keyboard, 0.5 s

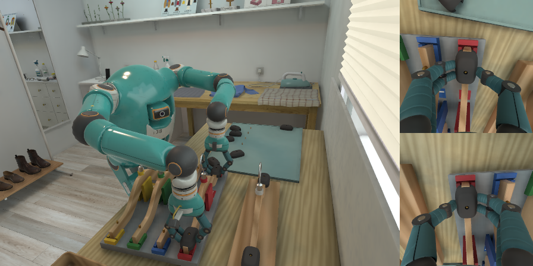R -63 504 479, -2 100 4, -96 -3 28, 32, tips 0 -24 144, 12 25 146, -12 25 146. L 28 504 794, -5 100 -1, 96 4 -28, 32, tips 0 24 144, 12 -25 145, -12 -25 145. Base. Camera 563, -3 40 92, 100 7 0

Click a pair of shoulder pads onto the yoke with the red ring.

R> r13 w1 x13 thumb 0 -37 21 index 0 30 12 middle 0 31 14 L> r13 w1 k1 x13 thumb 0 37 20 index 0 -30 12 middle 0 -29 12
